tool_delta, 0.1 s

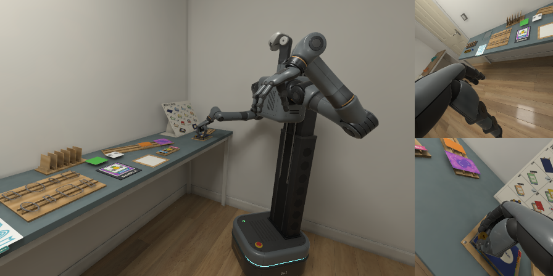R -32 422 1576, 0 100 -1, -97 0 24, 13, tips 15 31 123, 25 61 125, 6 61 124, -13 42 57. L 215 82 690, 0 100 0, 97 0 25, 96, tips 17 13 122, 29 -106 123, 6 -107 125, -18 -107 121. Base. Camera 1257, 1 27 96, 100 -3 0

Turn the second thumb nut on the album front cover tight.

R499501501499499555487t504517494i499488496m500492497r500501500 L501500500 B500500500
